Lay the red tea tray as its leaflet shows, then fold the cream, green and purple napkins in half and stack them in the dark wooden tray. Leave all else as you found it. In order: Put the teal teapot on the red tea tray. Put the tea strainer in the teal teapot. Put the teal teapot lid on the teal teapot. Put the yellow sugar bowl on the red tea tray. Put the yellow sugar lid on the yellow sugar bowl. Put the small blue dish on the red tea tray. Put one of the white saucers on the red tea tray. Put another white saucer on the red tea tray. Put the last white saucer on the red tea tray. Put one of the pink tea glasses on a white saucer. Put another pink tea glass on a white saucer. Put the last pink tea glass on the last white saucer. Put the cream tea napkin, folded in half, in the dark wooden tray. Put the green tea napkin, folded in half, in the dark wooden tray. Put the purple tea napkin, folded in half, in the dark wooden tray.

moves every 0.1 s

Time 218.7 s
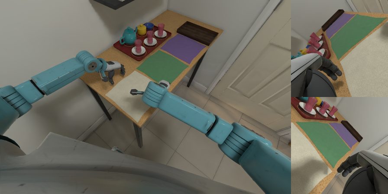C558 R518631333503600506550493587071t515503625i521589625m504590625e568589268 L463636368501600502440503420067t515494625i521412625m504412625e401578293 E515558

R472514505497504502500t500504500i500495500m500495500e472491511 L512509503498504501500t500497500i500505500m500505500
R476515504498504501500t500503500i500495500m500495500e476489511 L510510502499503501500t500496500i500505500m500505500
R482517503498503501500t500503500i500495500m500495500e482491509 L506511501499502501500i500504500m500505500
R487517503498501502500t500503500i500496500m500495500e487493507 L504511501t500496500i500503500m500504500
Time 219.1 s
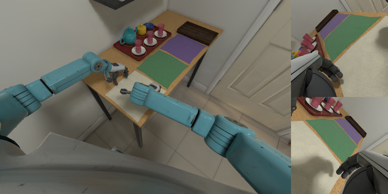C558 R509638335502600502554497584061t515507625i521583625m504584625e557585272 L467641368500600500436500423057t515490625i521418625m504417625e406580295 E515558

R491516503499501502500t500504500m500496500e491493505 L503510501t500498500m500501500
R494515501499501501500t500504500i500498500m500497500e493494504 L503508500t500490499i500507499m500503499
R496513501t500504500e494497502 L501507500t500501500i500501500m500501500
R498510501499500501500t500502500i500498500e495499500 L501506500t500493500i500505500m500503500
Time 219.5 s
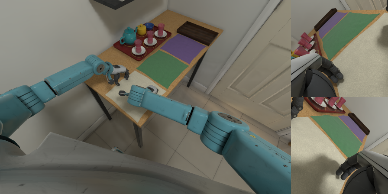C558 R506644335501600501555499583054t515512625i521580625m504581625e553583274 L468644369500600500436500423050t515486624i521422625m504420625e408581295 E515558

R498505500t501508499i500494499m500496499e497500499 Lt500502500i500497500m500500501
Rt500501500i500499500m500499500 L500501500i500498500
R500500500i500502500m500501500 Lm500499500
hold
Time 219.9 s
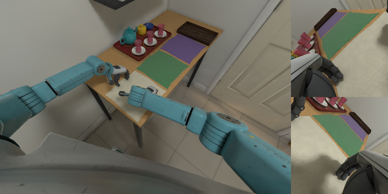C558 R506645335500600500555500584051t515514625i521579625m504580625e552583274 L468645369500600500436500423051t515486624i521420625m504420625e408582295 E515558

Rm500501500 Lt500501500
hold
R500501500 L500501500
R500502500 L500502500
R500503500 L500503500
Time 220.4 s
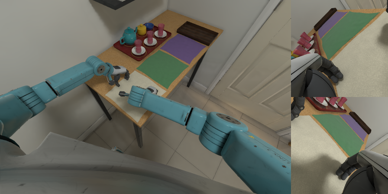C558 R506646335500600500555500584052t515513625i521580625m504580625e552583274 L468645369500600500436500423052t515487624i521420625m504420625e409582295 E515558

R500503500 L500503500
R500503500 L500503500
R500503500 L500503500
R500503500 L500503500
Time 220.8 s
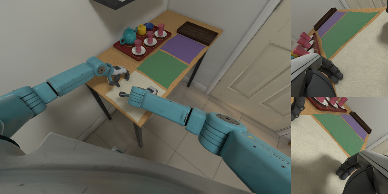C558 R506646336500600500555500584052t515513625i521580625m504580625e552583274 L468646369500600500436500423052t515487624i521420625m504420625e409582296 E515558

L500504500
hold
R500504500
hold
Li500499500m500499501
Rt501500500
Rm500500501 Lm500498501
hold
Rt501503500i500498500m500499500 Lt500496500i500502500m500501500
R501503499t501511499i500493500m500497500 Lt501489499i500506500m500503500
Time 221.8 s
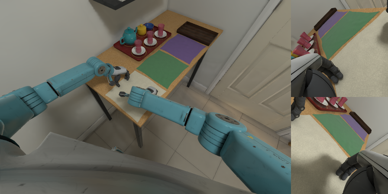C558 R506646336500600500555500584051t515513624i521579625m504580625e551583274 L468646369500600501437501423051t515487624i521421625m504421625e409582296 E515558

Rt502519497i500488499m500494499 Lt501482498i500511499m500505499
R501503500t502521497i499488499m500492499 Lt501481497i500511498m500506499
Rt501517496i499489498m500490498 Lt501483497i500513498m500509499
Rt499489502i500507501m500498501 Lt500493499i500509499
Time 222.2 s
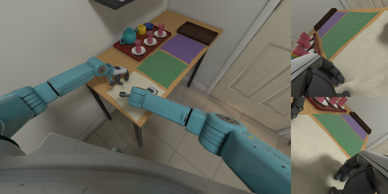C558 R506647336500600500555499584022t517534621i520566624m504575624e552583273 L468647369500600501436501423025t516468622i521431624m504426624e409582295 E515558

R499503499i501510501 L498504498t500500501i500503500
R500500500500500500500i501512502 L500500500500500500500i500500501m500505500
Rt499490501i501509501m501503501 Lt500501501i500501501
Rt499492501 Li500502500m500504500
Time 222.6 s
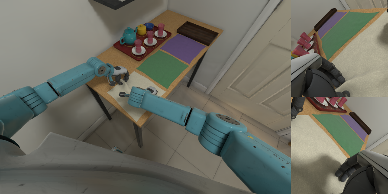C558 R506646336500600501555499584040t515520624i521577626m504575625e552583274 L469647369500600501436501423019t516467623i521435624m504432624e409583295 E515558

Rt500494501i500504500 Lt500498500i500503500m500504500
Rt500494501m500502501 Lt500497499i500503499
Ri500498500 Lt500499500i500502500
Rt500495500i500496500 Lt500501500
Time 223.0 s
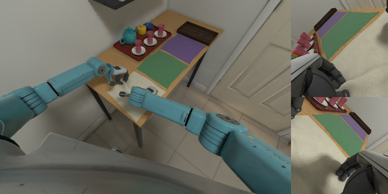C558 R506646336500600501555499584045t515518625i521580626m505576626e552583274 L468647369500600501436501423014t516465622i521438624m504435624e409583295 E515558

Lt499502501i500500501
Lt499503501i500499501m500500501
Ri500499500m499500500
Rt500504499i500497499m500498499 Lt500502501i500498500
R500503500t501509499i500495499m500496499 L500502500t500504501i500497500m500499500
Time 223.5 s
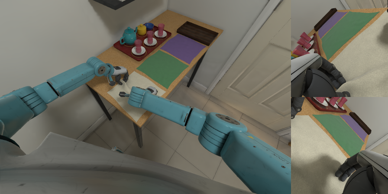C558 R506646336500600501555499584045t515515624i521575625m504576625e552583274 L468646369500600501436501423017t515468624i521437625m504436625e409582295 E515558

Rt501514498i499492499m500495499 L500503500t500505501i500496501m500497501
Lt500505501i500496501
Rm500497500 Lt500506501
Rt500503500i500499500m500497500 Lt500507501m500497501
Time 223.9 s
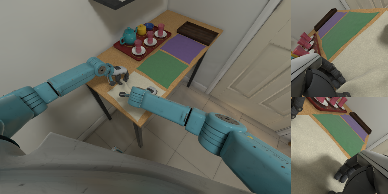C558 R506647336500600501555499584028t516527623i520568624m504572625e551583274 L468646369500600501436501423020t515470624i521435625m504435625e409583296 E515558

R501503500t500499501 Lt500507501i500496501
Rt500498501 Lt500507501m500496501
Rt500498501i500501501 Lt500506501i500496501
Rt499497501 Lt500506501m500497500
Rm500498501 Li501496500
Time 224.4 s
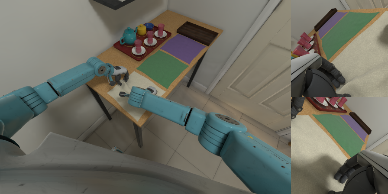C558 R506647336500600501555499584027t516527623i521568625m504571625e551583274 L468646370500600501436501423025t515473624i521434626m504433625e409583296 E515558

R501503499 Li501496500
Ri501500500m500498500 Li501496500m500500501
R500503499t500499500m500498500 Lt500503501i500499500m500501500
Rt500510498i500492498m500494499 L499503499t500496500i500505500m500505500
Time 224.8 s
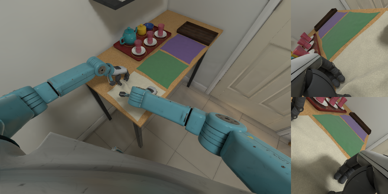C558 R506646336500600501555499584027t516526624i521568625m504570625e551583274 L469646370500600501436501423028t515474625i522430625m504432625e409583296 E515558

Rt502524493i499484495m500490497 Lt500495500m500506500
Rt504536485i499476491m500485495 Lt500495500i499505500
Rt503530486i499480492m500487496 Lt500495500i499506500m500506500
Ri499484493m500491497 Lt500494500i500505500m500506500
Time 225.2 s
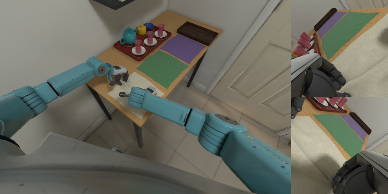C558 R506647336500600501555499584000t516546619i520556622m504555621e551583274 L468646369500600501436501423018t515471625i521438626m504439626e409582296 E515558

Ri499482493m500494499 Lt500493500i500506500m500506500
Rt504521489i500481492m500494499 L500503501t500492499i500506500m500506500
Rt504522488i501480491m501494498 Lt500490499i500506500m500506500
R502504501t504523488i499480491m501494498 Lt500490499i500506500m500506500
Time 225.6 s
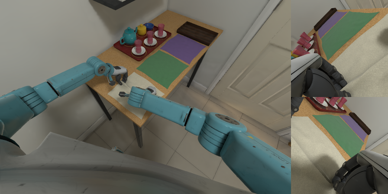C558 R506646336500600501555499584000t516548618i522554623m504551621e551583274 L468646369500600500436500423010t515469626i521444626m504445626e409582296 E515558

Rt504522488i498479490m501494498 Lt500490499i500506500m500506500
R502504500m500493498 Lt500488498i500507499m500506499
Rt504523487i498479489 L501502501t500489498i500507498m500505499
R501504501i499478489m500492497 Lt500488498
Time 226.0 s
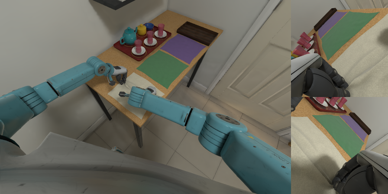C558 R506646336500600501555499584000t515548619i521554624m504551622e552583274 L468646369500600501436500423000t515464626i521450626m504451626e409582296 E515558

R501503501t505524486i499477489 Lt501484495i499508497m500504498
L500503501t503469487i497517492m501510494
R502503500t505525485i498477488m501492496 Lt506456476i496527485m502515491
Rt505526485 Lt506455474i496527484m502515491
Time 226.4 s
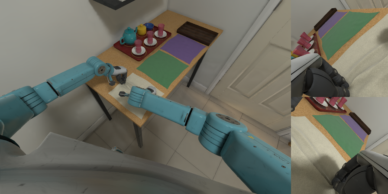C558 R506646336500600501555499584000t515548620i521552624m504550622e552583274 L468646369500600501436501423000t515462626i522451625m504455624e409582296 E515558

Lt505456475
Li495528484
Ri497477488 Lt506456475i496528484
R501503501m500491496
hold
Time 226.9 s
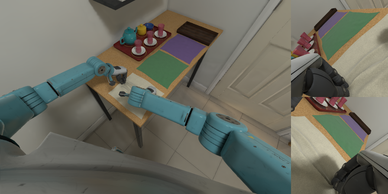C558 R506646336500600501555499584000t515548620i522552624m504549623e552583274 L468646369500600501436501423000t515461625i522451625m504455624e409582296 E515558

Rt505527484i497477487
Ri497477487
R501503500
Ri497476487m502492495 L500503501
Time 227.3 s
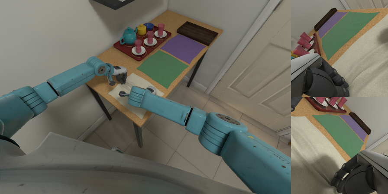C558 R506646336500600501555499584000t514552618i522551624m503547622e552583274 L468646369500600501436501423000t515461625i522451625m504455624e409582296 E515558

Rt506523486m502493497
hold
Rt505522486
Rt504524485
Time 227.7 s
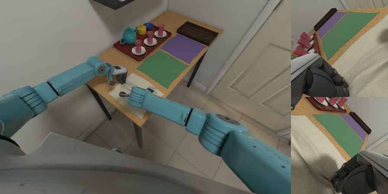C558 R506646336500600501555499584000t517552619i523553625m507545622e552583274 L468646369500600501436501423000t515461625i522451625m504455624e409582296 E515558

Ri496474486
R500498501 L500501500
R500496501 L500498500
hold
hold
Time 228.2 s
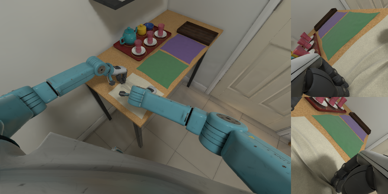C558 R506645336500600500555499584000t517552619i523553625m507545622e552583274 L468646369500600501436501423000t515461625i522451625m504455624e409582295 E515558

hold
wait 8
R500498500 L500498500
R500496500 L500496500
R500494500 L499494500
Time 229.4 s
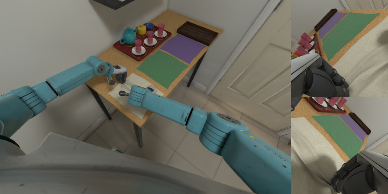C558 R506644336500600501555499584000t517552619i523553625m507545622e552583274 L468645369500600501436501423000t515461625i522451625m504455624e409582295 E515558

R500494500 L499494499
R500494500 L500493500
R500494500e503495505 L500493500
R500494500e503493506 L499493500499500500500
